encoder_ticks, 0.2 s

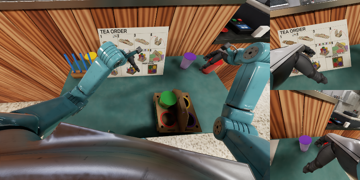R joints 41 18 4 100 22 -89 35, 611 -297 169, 18 40 -90, 91 -41 0, 88, tips 15 -5 125, 21 99 125, 4 98 126. L joints 40 17 -35 123 8 -97 82, 529 90 173, 26 -46 -85, -87 -49 0, 91, tips 15 6 124, 21 -100 125, 4 -99 125. Torso joints 274. Base. Camera 147 13 533, 50 10 -86, 20 -98 0
2519,2250,2089,3187,2302,1034,2441,88,15,-5,125,21,99,125,4,98,126,2505,2246,1650,3449,2138,944,2977,91,15,6,124,21,-100,125,4,-99,125,274,0,0,2048

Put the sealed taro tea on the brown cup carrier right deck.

2584,2216,2071,3036,2256,1138,2458,95,15,-12,123,21,106,124,4,107,126,2505,2246,1651,3449,2139,945,2977,91,15,7,124,21,-100,125,4,-100,125,274,0,0,2048
